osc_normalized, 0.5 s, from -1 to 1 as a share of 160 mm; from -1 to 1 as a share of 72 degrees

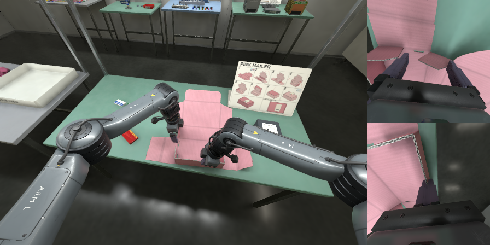R 508 -52 69, 2 22 -98, -100 -2 -3, 2. L 650 106 86, 10 -9 -99, 99 1 10, 94. Base. Head 8 52. Camera 235 10 712, 61 8 -79, 14 -99 0

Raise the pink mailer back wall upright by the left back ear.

[0.000, 0.000, 0.000, 0.000, 0.000, 0.000, 0.98, -0.250, 0.005, 0.018, 0.000, 0.073, -0.010, -0.60, 0.000, 0.000, 0.000, 0.000, 0.000]
